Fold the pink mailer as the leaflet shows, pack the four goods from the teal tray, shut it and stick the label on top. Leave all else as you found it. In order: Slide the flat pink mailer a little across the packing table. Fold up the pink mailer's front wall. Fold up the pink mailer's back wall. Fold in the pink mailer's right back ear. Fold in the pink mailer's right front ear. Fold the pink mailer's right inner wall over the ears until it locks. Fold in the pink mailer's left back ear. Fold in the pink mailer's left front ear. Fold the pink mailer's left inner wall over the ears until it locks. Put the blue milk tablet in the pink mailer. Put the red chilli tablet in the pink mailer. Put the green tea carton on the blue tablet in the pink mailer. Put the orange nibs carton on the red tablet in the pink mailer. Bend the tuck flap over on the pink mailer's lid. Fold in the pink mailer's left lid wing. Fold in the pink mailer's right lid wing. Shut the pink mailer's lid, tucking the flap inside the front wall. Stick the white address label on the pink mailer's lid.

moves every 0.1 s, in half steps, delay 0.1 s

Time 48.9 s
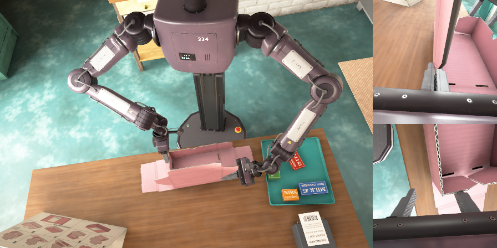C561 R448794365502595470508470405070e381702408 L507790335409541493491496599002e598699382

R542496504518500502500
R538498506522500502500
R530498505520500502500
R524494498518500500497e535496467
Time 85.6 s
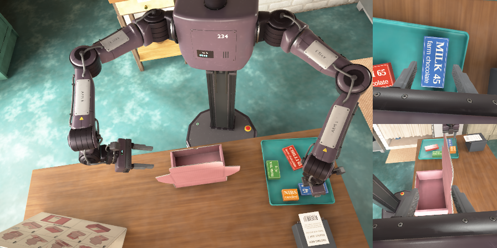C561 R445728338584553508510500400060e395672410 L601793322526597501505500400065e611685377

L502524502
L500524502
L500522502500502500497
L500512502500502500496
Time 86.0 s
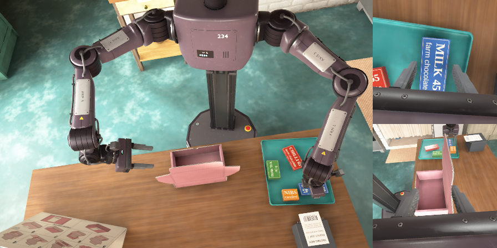C561 R445728338584553508510500400060e395672410 L602799321526597501505500400065e609688376

hold
hold
hold
L500498504500500500497
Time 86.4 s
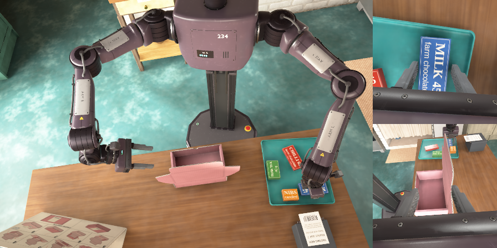C561 R445728338584553508510500400060e395672410 L602800321526597501504500400061e609689375

hold
L500498502500500500497
hold
L500498502500500500497
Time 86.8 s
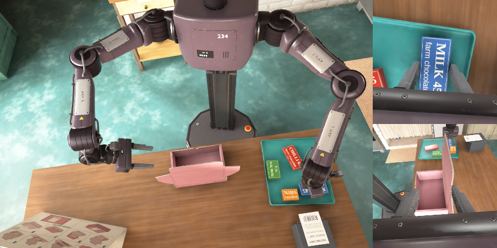C561 R445728338584553508510500400060e395672410 L602800321526597502504500400055e609689375

hold
L500498504498500500497
hold
L500498502
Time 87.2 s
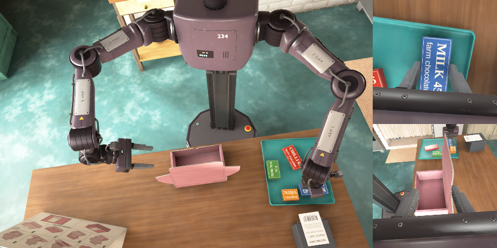C561 R445728338584553508510500400060e395672410 L602800322526597501504500400051e610689376

L500496502
L500476502
L500454502
L495436506500502500500
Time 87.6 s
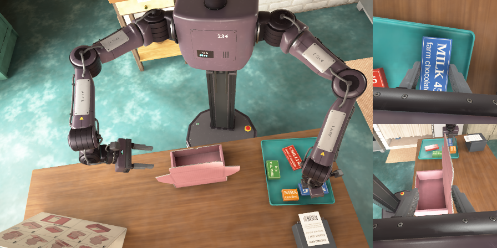C561 R445728338584553508510500400060e395672410 L602797321526597501504500400051e611686377

L489426511500506500500
L468436525500522498500
L444454541500538498500
Re507498491 L427472552500546498500e507482507
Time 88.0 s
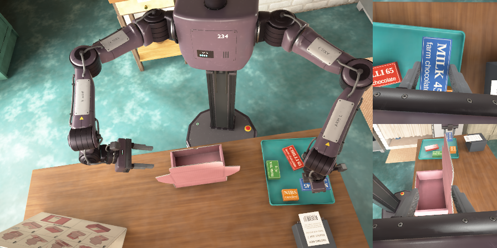C561 R445728338584553508510500400060e395672410 L597783325526596498492500400051e617680381

L421484555500550498500e498486498
L419492555500552498500e494494495
Re507500491 L419492557500554500500e495496491
L419492557500552500500e487498489
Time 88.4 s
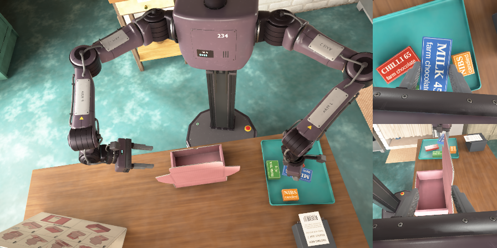C561 R445728338584553508510500400060e395671410 L579779337524596487455500411051e617678381

L421492557498552500500e483500484
L417490557498552500500e474496478
L417490557500552498500e463498469
L411490552500550498500e449498461
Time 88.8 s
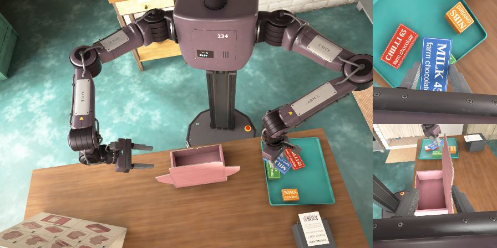C561 R445728338584553508510500400060e395672410 L559778350517596477420500440051e612677377

L404492546500548500500e438500456
L397494533500540500500e418496452
L394496519502530500500e398482451
L393498504502520500500e393486458
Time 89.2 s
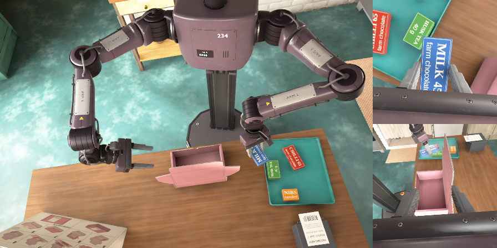C561 R445728338584553508510500400060e395672410 L539777357510596473406500465051e593676366

L392496494502514500500e396498469
L392498492502510502500e395492479
L394498491502510502500e397488487
L397496489500512500500e398492495
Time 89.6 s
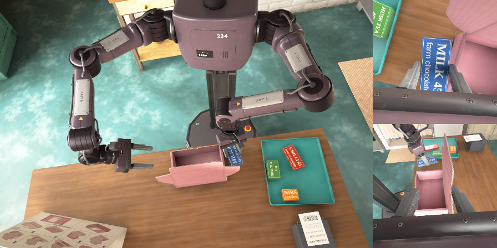C561 R444729338584553508510500400060e395672410 L515777356507596473403500475051e570674361

L395498489500512502500
L395498489502510502500
L397496489502510502500
L396498491500510502500
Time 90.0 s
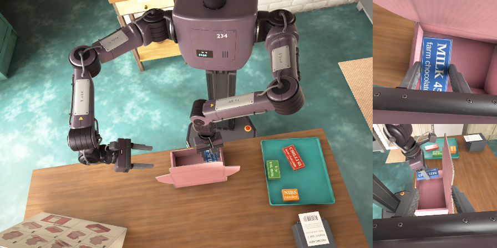C561 R444728338584553508510500400060e395672410 L491776353505596474401501483051e550675362

L400500491500510502500
L424506493500508500500
L454510496500506500500
L480506498
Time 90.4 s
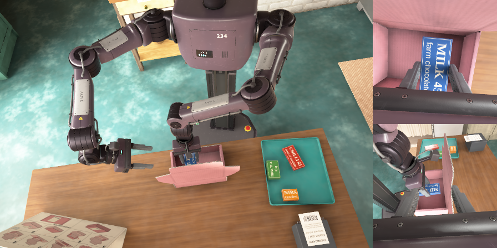C561 R444729338584553508510500400060e395672410 L472778350503597474401501490051e535679367

hold
hold
hold
hold
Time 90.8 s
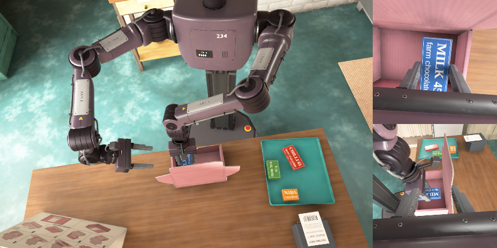C561 R445728338584553508510500400060e395672410 L470778350503597474400500491051e535679367

hold
L504516502
L506534501
L506548501
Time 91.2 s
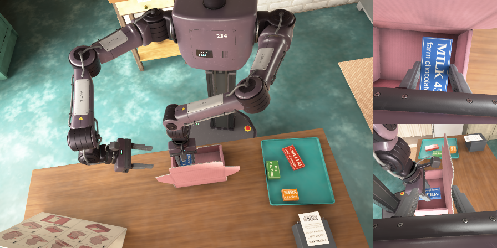C561 R444728338584553508510500400060e395672410 L470782350503597474400500490051e534681367

L506554501
L504554502
L504550502e497544508
L504536502
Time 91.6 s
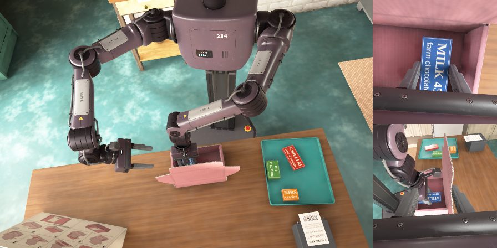C561 R444728338584553508510500400060e395672410 L471795350503597474400500491051e533690369

L506524503
L504516502
L502514502500500502515
L502508502
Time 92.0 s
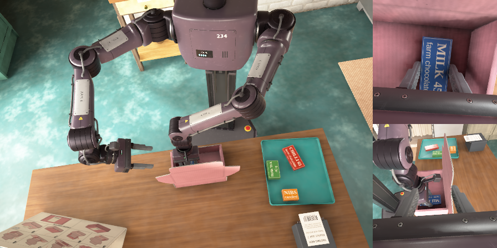C561 R444728338584553508510500400060e395672410 L471799350503597474400500490051e533693369

hold
hold
hold
hold
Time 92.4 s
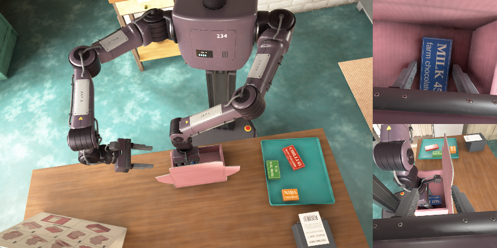C561 R444728338584553508510500400060e395672410 L471800350502597474400500491066e533693369

L502494502
L502476502
L504456502
L504436500
L504420500
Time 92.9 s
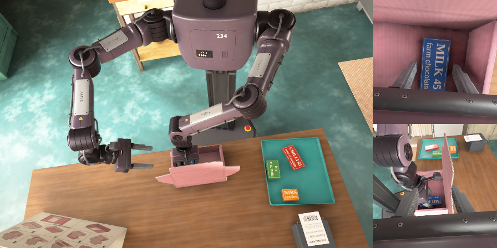C561 R444728338584553508510500400060e395672410 L471793350502597474400500491066e535688368

L512416503
L526424506
L557452509498498498500
Re507500491 L589482512498496498500e566466480
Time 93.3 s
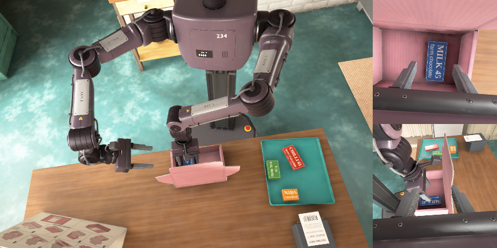C561 R444728338584553508510500400060e395672410 L475776350502597474400499490066e543679364

L605498513e578462483
L609500514500498500500e579470487
L607502516498496500500
L605502515
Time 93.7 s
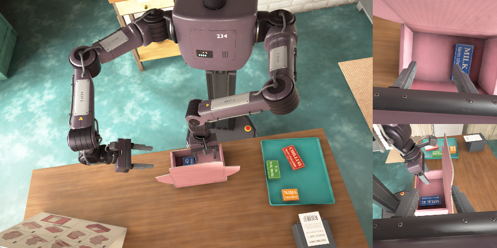C561 R445728338584553508510500400060e395672410 L497776353503596473401500488066e561673361

L605502513498498500500
L607502514498496498500
L607502516
L607502514500496500500
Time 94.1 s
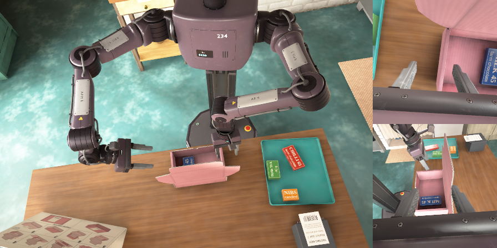C561 R444728338584553508510500400060e395672410 L520776356504596472401500486066e582671363

L608504510500494500500
L608508508500494500500
L604512505500494500500e611522558
L604514501502494500500e616536575
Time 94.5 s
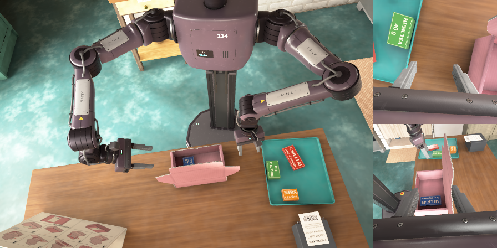C561 R445728338584553508510500400060e395672410 L544778358505596472402500482066e607673373

L606516500502492500500e612542594
L606516500502490500500e595536601
L606516501502490500500e573518601
L602516499500492500500e561514600
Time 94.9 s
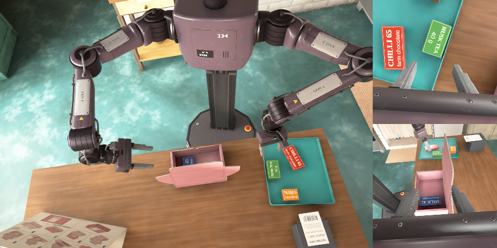C561 R445728338584553508510500400060e395672410 L567782358506596474403500476066e629680395

L595522498500492500500e544516588
L584528500502494500500
L554534499502496500500
L524536500
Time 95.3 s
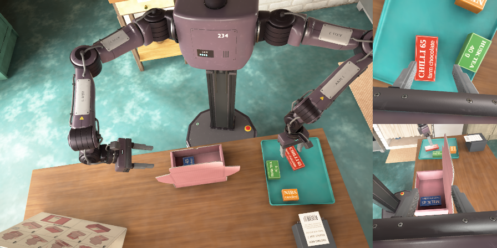C561 R445728338584553508510500400060e395672410 L586787357507597475404499471066e636683411

L506522503
L500506502
hold
L500498504
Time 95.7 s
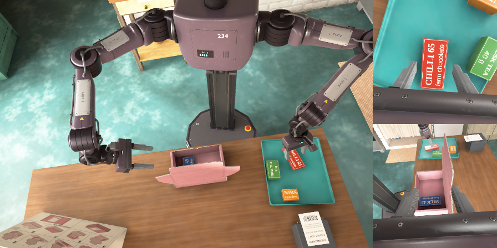C561 R445729338584553508510500400060e395672410 L588791357507597476405500470066e636683410

hold
hold
L502508502
L504518502
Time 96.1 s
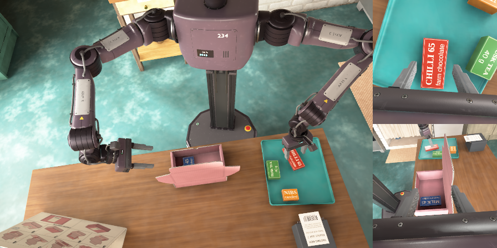C561 R445728338584553508510500400060e395672410 L588792357507597476405500470066e636683410

L504524502
L500526502
L500524502
L500522502
